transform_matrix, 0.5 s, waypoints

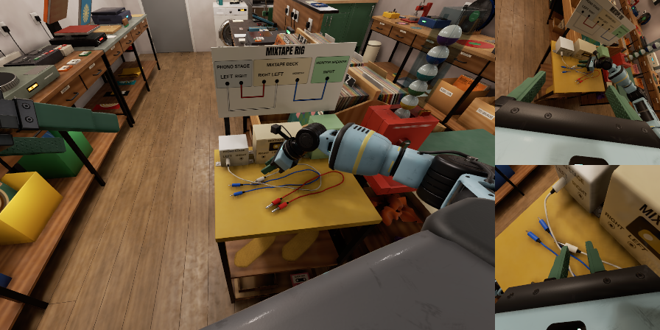R 597 -275 881, 40 42 -81, 72 -70 0, 30. L 408 97 1249, 53 -63 -56, -48 -77 42, 110. Base. Camera 139 -29 1403, 67 -25 -70, -35 -94 0
right matrix: 0.569 0.716 0.404 0.597 0.582 -0.698 0.418 -0.275 0.581 -0.003 -0.814 0.881; gripper: 0.030
left matrix: 0.698 -0.482 0.530 0.408 -0.051 -0.771 -0.635 0.097 0.714 0.416 -0.563 1.249; gripper: 0.110
base: 0.000 0.000 0.000

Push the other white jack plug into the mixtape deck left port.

right matrix: 0.112 0.991 0.075 0.588 0.812 -0.135 0.568 -0.273 0.573 -0.003 -0.820 0.882
left matrix: 0.698 -0.482 0.529 0.408 -0.051 -0.771 -0.635 0.097 0.714 0.416 -0.563 1.249
